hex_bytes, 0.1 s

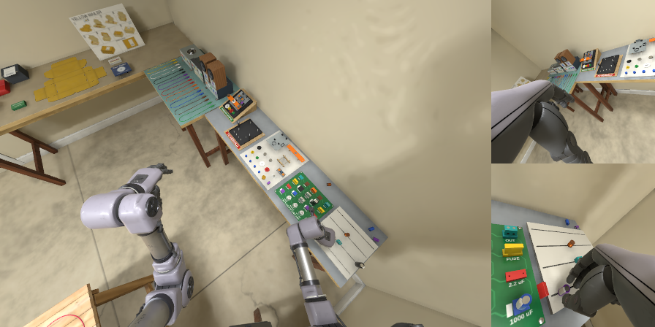R 358 870 39, 0 100 0, 97 0 -25, 17, tips 15 31 124, 22 63 125, 5 63 125, -11 40 66, -27 38 60. L -290 556 178, -7 100 6, -5 5 -100, 96, tips 15 12 123, 26 -105 124, 5 -106 125, -16 -106 122, -40 -102 103. Base. Head -6 64. Camera 930, 0 90 43, 100 0 0

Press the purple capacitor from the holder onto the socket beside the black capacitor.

8047F9807800800800D0E800800800800800800800800800800800800800800800800800800800800800000800800800800800800800800800800800800800800800800800800800800
